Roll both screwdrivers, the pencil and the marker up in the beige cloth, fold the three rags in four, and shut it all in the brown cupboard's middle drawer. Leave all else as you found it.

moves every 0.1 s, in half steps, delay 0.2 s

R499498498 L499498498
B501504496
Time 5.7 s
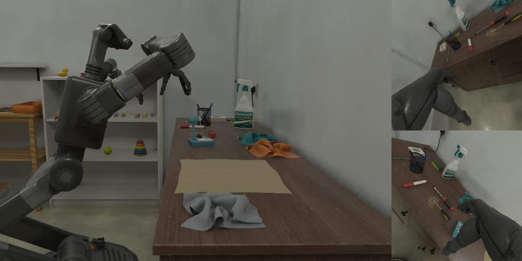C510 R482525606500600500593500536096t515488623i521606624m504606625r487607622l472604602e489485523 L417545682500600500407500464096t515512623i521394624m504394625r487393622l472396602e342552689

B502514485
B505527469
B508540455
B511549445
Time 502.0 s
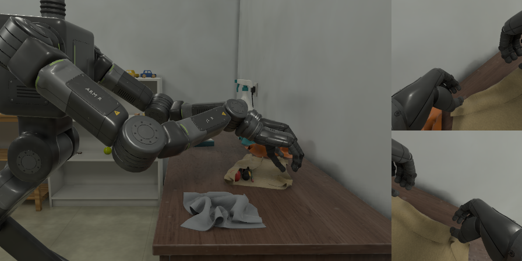C510 R570568469536593504592465484015t515532624i521562625m504562625r487562621l472564609e473541415 L580568509536591477411540521015t515468624i521438625m504438625r487438622l472436609e469539556

R494520500 L494520500
R496512499 L496512499
R498504501
Rt500504499i500499500r500496500l500496500 L498500499
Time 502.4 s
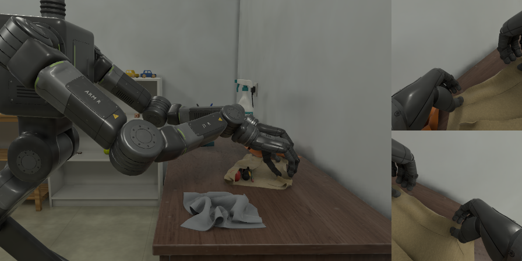C510 R569573469535593504592466484015t515532624i521562625m504562625r487562621l472564609e472543416 L579573509536591477411540521015t515468624i521438625m504438625r487438622l472436609e467541556

Rt500509498i500497499m500498500
R498498499t501513496i499494498m500497499
Rr500498500
Rt499492502i500503501m500501500r500504500l500504500
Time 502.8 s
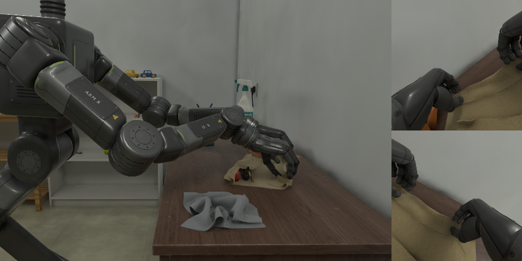C510 R569574470535593504592466484005t516540622i521559624m504561625r487559622l472560609e472543416 L579573509536591477411540521015t515468624i521438625m504438625r487438622l472436609e467541556

Rm500502501
hold
Rt500496501i500501501
hold
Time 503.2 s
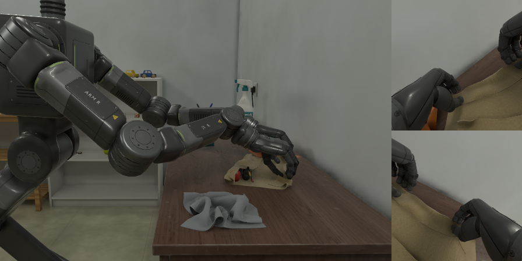C510 R569574470535593504592466484013t515533624i521562625m504561625r487562622l472564609e472543416 L579573509536591477411540521015t515468624i521438625m504438625r487438622l472436609e467541556

Lt501501500
L500498500
hold
hold
Rt501499501
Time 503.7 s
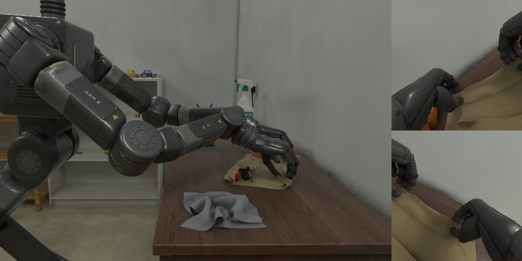C510 R569574469535593504592466484014t515532624i521562626m504562625r487563622l472564609e472543416 L579573509536591477411540521015t515468624i521438625m504438625r487438622l472436609e468541556

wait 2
Rt500498500 Lt500500501
R500498500 L499500498
R502500499 L501500498
R505500496 L505500496t499501500
R511500495e508490500 L510500497
R514500492 L513500496t499502500
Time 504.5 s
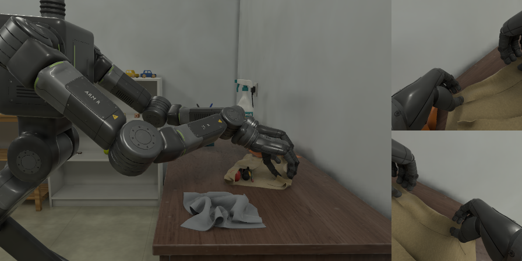C510 R569574469536593504592466484015t515532624i521562626m504562625r487563622l472564609e472543416 L579573509536591477411540521014t516467625i521438625m504438625r487438622l472436609e468540555

R520500490 L515500494
R522500490 L517500493
R523500491 L519500493
R523500491t499500500 L519500493
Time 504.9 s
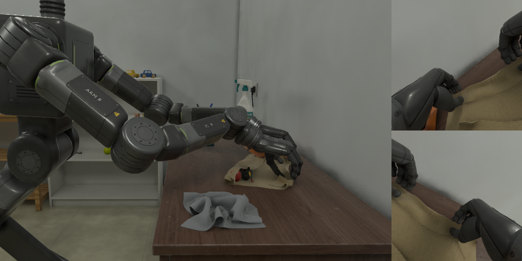C510 R573573468535593504593466484016t516531624i521562626m504562625r487563622l472564609e474540416 L582573508536591477411540521014t515468624i521438625m504438625r487438622l472436609e471538552

R522500490 L517500495
R522500490 L517500493t500502500
R522500490 L517500493
R523500491t499501500 L519500493
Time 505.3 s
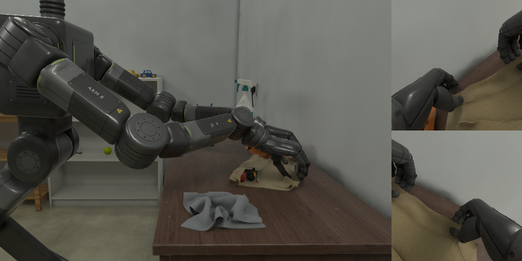C510 R577573467535593504593466484016t516531624i521562626m504562625r487563622l472564609e476539418 L586573507536591477411540521014t515468624i521438625m504438625r487438622l472436609e474534549

R523500491 L519500493
R522500490 L519500493
R522500490t499500500 L517500493t499502501
R522498490 L517500493
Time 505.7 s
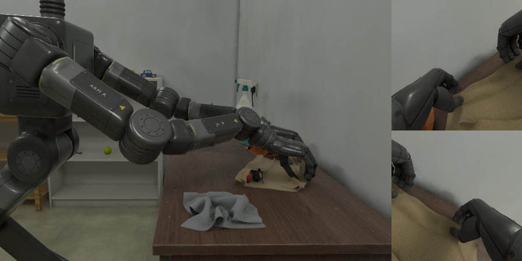C510 R581574465535593504593466484014t515532624i521562626m504562625r487563622l472564609e478536420 L589574506536591477411540521014t515468624i521438625m504438625r487438622l472436609e477530544

R523498491 L517500493t499503501
R521500492 L515498496
R519500493t499499500 L510500497e519450451
R513500494 L503500497e514458461
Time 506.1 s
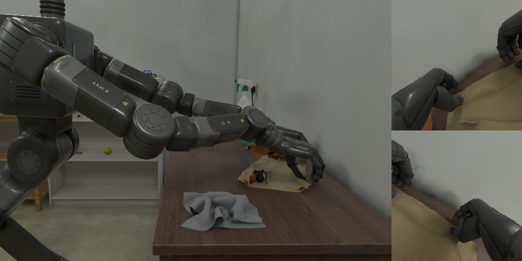C510 R586574463535593504593466484014t515532624i521562626m504562625r487563622l472564609e479534422 L594573504536591477411540521015t515468624i521438625m504438625r487438622l472436609e481522536

R507498496 Le506476477
hold
Lt501502500
R498500501
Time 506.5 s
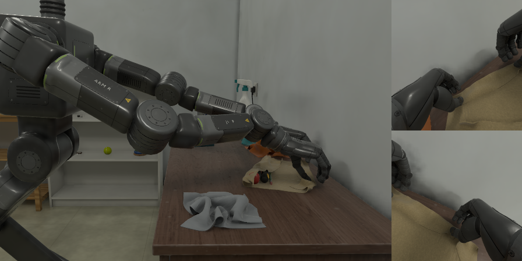C510 R588574462535593504593466484015t515532624i521562626m504562625r487563622l472564609e480532423 L595573504536591477411540521015t514468624i521438625m504438625r487438622l472436609e483516531

R498498501t499497500i500503500m500503500r500503500l500503500 L496498501t501506500i500497500m500497500r500497500l500497500
R498494501t499490500i500509500m500509500r500508500l500509500 L499490502499500498500t500513500i500492500m500491500r500492500l500492500e493520521
R496484499t500486500i500510500m500510500r500510500l500510500 L496484501t501516500i500490500m500490500r500490500l500490500e489536541
R492468500t500486500 L489472499t500514500e486542560
R487456499502500499500t500490500 L481458499t500510500e485532563
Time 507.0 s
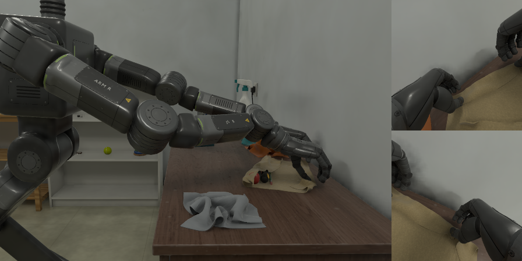C510 R588573462535593504592466484024t514528624i521567626m504567625r487568622l472570609e480532423 L595573504536590477411541521027t515475624i521433625m504433625r487433622l472431609e482520535

R476452496501500504500t501500500 L473452506501498502500t500501500e484528567
R461456495502498506500t501504500 L462454511502498506500t500495500
R445468491500498508500 L451466518505496509500t500493500
R438474489501498510500e486508452 L446470524505498511500
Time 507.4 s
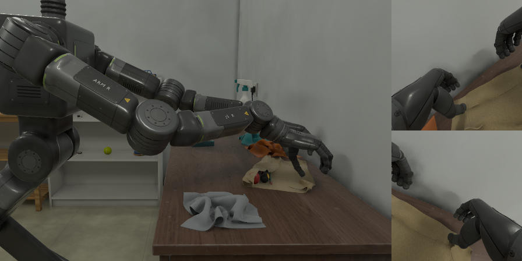C510 R584565462534594505593467484038t515519624i521572626m504572625r487573622l472575609e480533418 L591565505535591479410539521041t515484624i521428625m504428625r487427622l472425609e479526548

R435476490499496513500 L443474527503498512500
R435478490499496513500 L443476527503498512500
R435480490499496513500 L443478525505496511500
R434478488501498512500 L445478524505496511500
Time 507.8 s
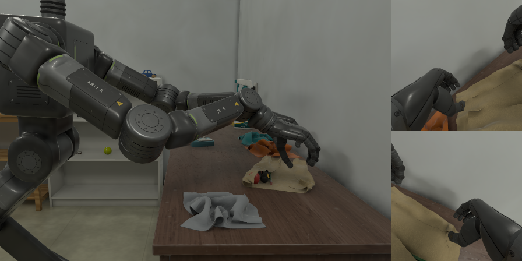C510 R574561460528596505595473485036t515521624i521572626m504572625r487573622l472575609e477535408 L582561510529594482408533520036t515479624i521428625m504428625r487427622l472425609e474530560

R434478488499498513500 L445478524506498513500
R435478490499498513500 L445478526506498513500
R435478490499496513500 L445476526506498513500
R435478490501496512500e489496470 L445478526505498511500
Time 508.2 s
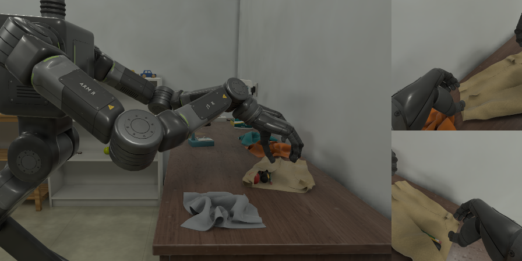C510 R559557457519598505597481487036t515521624i521572626m504572625r487573622l472575609e473536402 L569557515522597486405524519036t515479624i521428625m504428625r487427622l472425609e470531568

R440480488501498512500e492494471 L451480524505498511500
R449482490501498510500 L456482521505498509500
R463486494500498508500 L466488514502498508500
R476490496 L478492510502498506500
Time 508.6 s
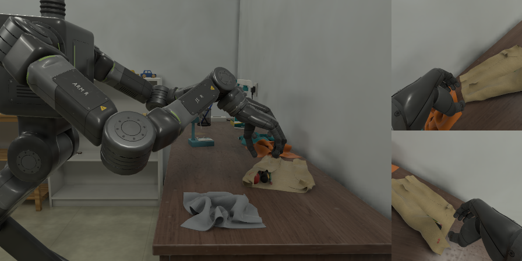C510 R549554456513599506599488488036t515521624i521572626m504572625r487573622l472575609e471536396 L561554520516598490403518518036t515479624i521428625m504428625r487427622l472425609e467531575

hold
R496498499 L496496501
R498498499
hold
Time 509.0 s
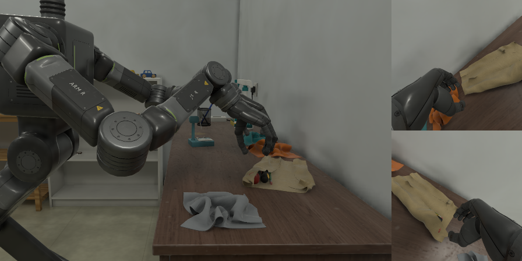C510 R545552455510599506599491489036t515521624i521572626m504572625r487573622l472575609e471536395 L557553522513599491403514517036t515479624i521428625m504428625r487427622l472425609e466530576

hold
R498500501499500502500t500494500i500506500m500506500r500506500l500506500 L499498498500502500500t500506500i500494500m500493500r500494500l500494500
R498502501499502504500t500490500i500510500m500510500r500510500l501508500 L503500495501502502500t500512500i500488500m500488500r500488500l500488500
R500504500501506504500 L507504490502504506500t500516500i500484500m500484500r500486500l501487500
R499506498502510506500l500505500 L512506484504506507500t500517500i500484500m500484500r500484500l501488498
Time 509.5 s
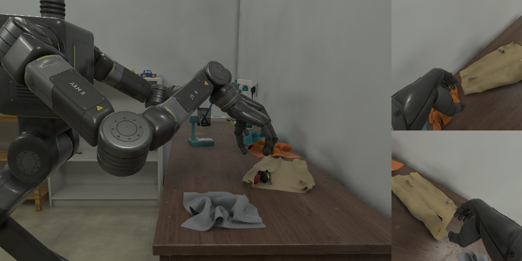C510 R544553455508599506599492489046t515516624i521577626m504577625r487578622l472580609e471535396 L557553521512599491403514518047t515484624i521422626m504422625r487422622l472419609e467530576

R499510496500512508500 L517508479505506509500i500489500
R497512497501512510500 L518510476505508511500l500494498
R497512497501512510500 L518512476506508513500l499494498
R498512499501514510500 L521512477505508511500
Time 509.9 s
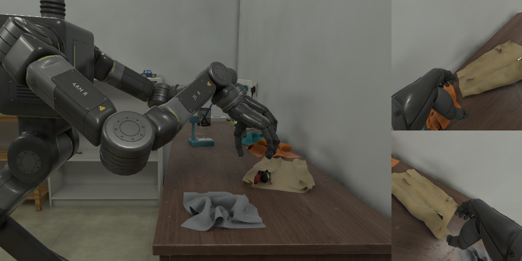C510 R544555454504600506598497482056t515511624i521582626m504582625r487583622l472585609e472536398 L560555518506600493403507522079t515500624i521406626m504406625r487406622l474410609e471528570

R499512496501514510500 L520512476505508511500
R499512496501514510500 L520510476505508511500
R497512497501514510500 L518510476505508511500
R498512499501514510500 L518512476505508511500
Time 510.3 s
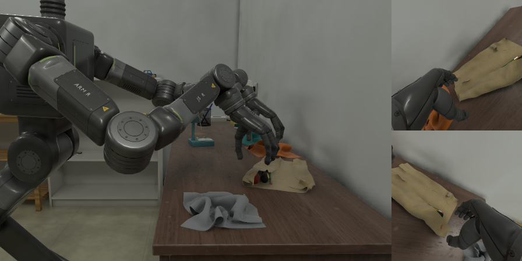C510 R544558454497600507596505472056t515511624i521582626m504582625r487583622l472585609e473536401 L565558513496600497404497528080t515501624i521406626m504406625r487406622l473404607e476524562

R497514497501512510500 L519514478503508512500
R499514498501512510500 L519514478503508512500
R497518497501510510500 L516516483505506509500
R498520499500508506500 L513518486504504505500
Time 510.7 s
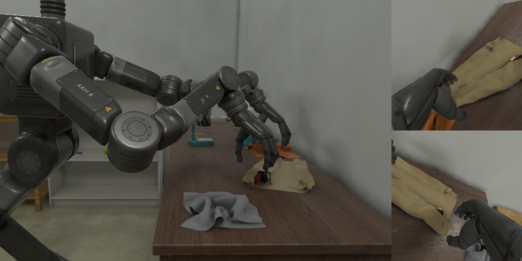C510 R544561453490599508592512464056t515511624i521582626m504582625r487583622l472585609e474536403 L568561509488599500406488533080t515501624i521406626m504406625r487406622l473404607e481519552

R498524499 L508522491
R498526501 L505524495
R498530501500500500500 L502528499500500500500
R498530501 L501530502
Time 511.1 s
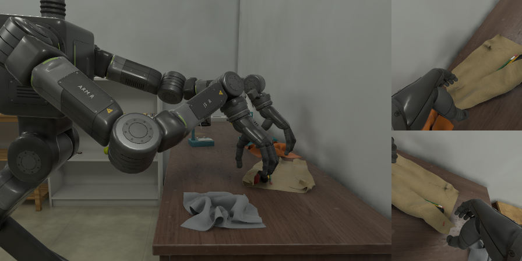C510 R544566453488599508591514461056t515511624i521582626m504582625r487583622l472585609e473538405 L570566507486599501407486534080t515501624i521406626m504406625r487406622l473404607e483517546

R498528501 L500528500
R498524501 L500524500
R498516501 L500518500
R498510501 L498510501
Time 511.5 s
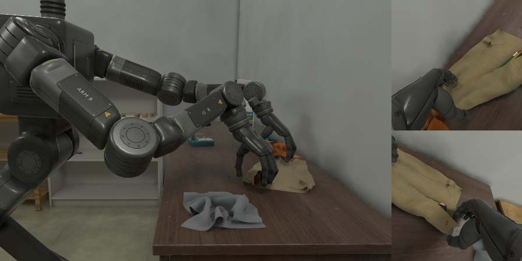C510 R544571453488599508591514461056t515511624i521582626m504582625r487583622l472585609e471540405 L571571507486599501407486535080t515501624i521406626m504406625r487406622l473404607e482518544

L498502501
hold
L498498501
hold
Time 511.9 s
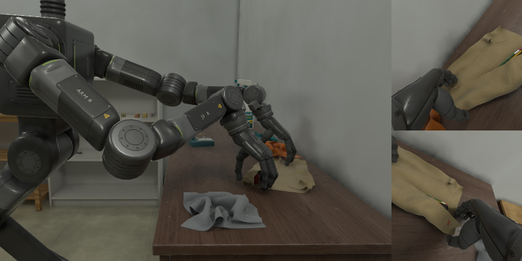C510 R544573453488599508591514461056t515511624i521582626m504582625r487583622l472585609e471541405 L571573507486599501407486534080t515501624i521406626m504406625r487406622l473404607e482519543

hold
R496498501 L496498501
L494498502
R492498502 L488500503
R490498503 L487500504
R489498505 L483500505
R489496505 L483498505
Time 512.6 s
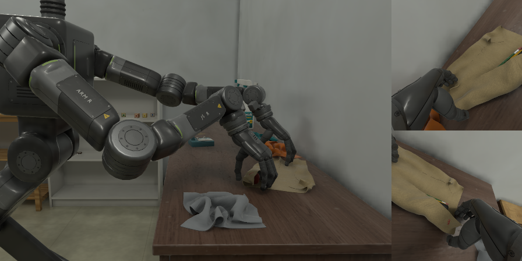C510 R543573453488599508591514461056t515511624i521582626m504582625r487583622l472585609e471541405 L570573507486599501407486534080t515501624i521406626m504406625r487406622l473404607e482520545

R487496506 L481498506e494508523
R487496506 L483496505e494506523
R487498506 L483496505
R487498506 L483498505
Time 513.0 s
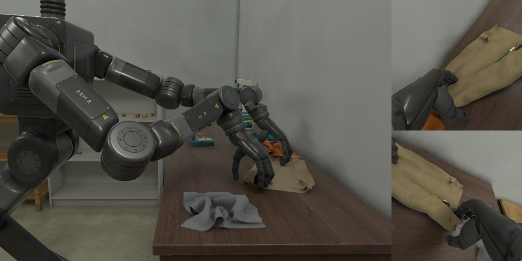C510 R541573454488599508591514461056t515511624i521582626m504582625r487583622l472585609e470542405 L567573508486599502407486534080t515501624i521406626m504406625r487406622l473404607e480522549

R487496506 L483498505
R489496505e501496498 L485498504
R490498503 L488498503
L492496500
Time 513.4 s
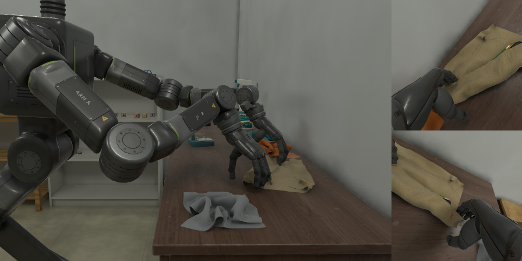C510 R539573455488599508591514461056t515511624i521582626m504582625r487583622l472585609e469542404 L564573509486599501407486534080t515501624i521406626m504406625r487406622l473404607e479525553

R496498501
hold
hold
hold
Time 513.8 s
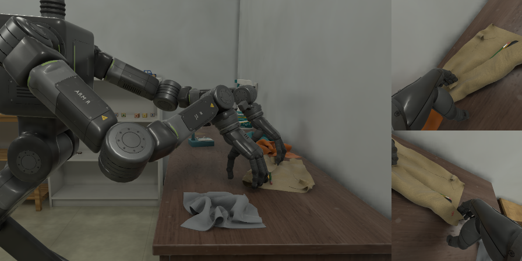C510 R538573456488599508591514461056t515511624i521582626m504582625r487583622l472585609e469542404 L563573509486599501407486534080t515501624i521406626m504406625r487406622l473404607e478525554

R499496498t500504500i500497500m500497500r500497500l500497500 L500494500t500496500i500502499m500503500r500502500l500502501
R501492498t500506500i500495500m500495500r500495500l500495500 L502492499t500493500i500504499m500505500r500504500l500504502
R503490497i500495500m500495500r500495500l500495500 L504490499i500505500m500505500r500504500
R504490499t500504500i500495500m500495500r500495500l500495500 L504492499t500494500i500507500m500505500r500504500l500504501
R502492499t500504500i500495500m500495500r500495500l500495500 L503492497t500494500i500507500m500505500r500504500l500504501
R502490499i500494500m500495500r500495500l500495500 L501492498t500494500i500506500m500505500r500504500l500507501
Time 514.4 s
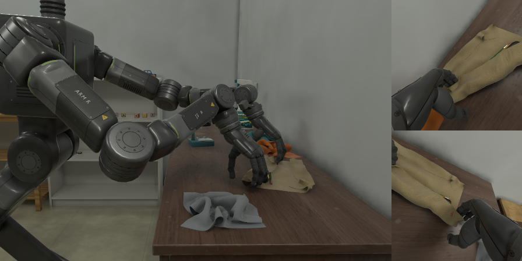C510 R539572455488599508591514461045t515517624i521576626m504577625r487578622l472579609e470541404 L564572509486599502407486534068t515494624i521411625m504411625r487410622l473409608e479524553

R502490499t500503500i500494500m500495500r500495500l500495500 L501490498t500495500i500506500m500505500r500504500l500507500
R502490499t500503500i500494500m500495500r500495500l500495500 L502490499t500495500i500506500m500505500r500505500
R502492499t500504500i500494500m500495500r500495500l500495500 L502492499t500496500i500505500m500505500r500505500l500504500
R502492499i500494500m500495500r500495500l500495500 L500492500t500496500i500505500m500505500r500505500l500506500
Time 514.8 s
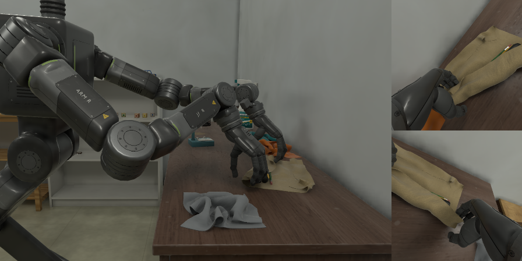C510 R539570455488599508591514461034t515520624i521569626m504570625r487571622l472573609e471541404 L565571508486599501407486534054t515488624i521420625m504418625r487415622l473417609e479523552

R500492500t499504500i500494500m500495500r500495500l500495500 L500492500t500496500i500505500m500505500r500505500l500506500
R499492498t499504500i500494500m500495500r500495500l500495500 L502492499i500504500m500505500r500505500l500505500
R499492498t500504500i500494500m500495500r500495500l500495500 L501492498t500496500i500504500m500505500r500505500l500506500
R501494498t500504500i500494500m500495500r500495500l500495500 L501492498i500504500m500505500r500505500l500506500
